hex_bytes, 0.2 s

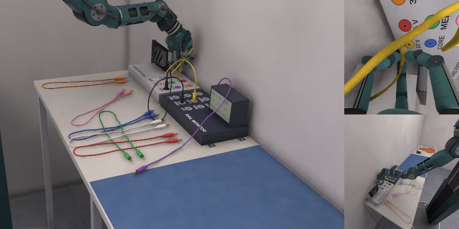R 69 582 1589, 13 92 38, -96 2 28, 7, tips 0 -11 152, 13 8 152, -8 5 152. Base. Camera 677, 3 45 89, 100 -6 0

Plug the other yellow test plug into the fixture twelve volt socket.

7CA7FA78C800800800FFF800800800800800800800800800800800800
